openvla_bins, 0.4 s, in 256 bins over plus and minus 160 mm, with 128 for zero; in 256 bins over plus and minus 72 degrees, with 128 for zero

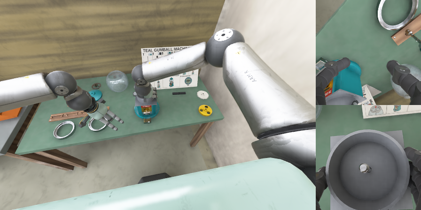R -79 -69 757, -5 4 100, 100 -7 5, 111, tips 0 -67 144, 23 59 147, 0 62 147, -23 64 147. L -285 51 638, -4 29 95, -80 -58 15, 55, tips 0 38 145, 23 -103 129, 0 -35 146, -23 -102 129. Base. Camera 728, 0 -60 -80

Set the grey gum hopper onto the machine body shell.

128 107 100 128 128 128 253 128 121 128 128 138 128 128 136 128 128 135 128 128 128 128 128 128 128 112 128 128 128 128 128 128 128 128 128 128 128 128 128 128 128
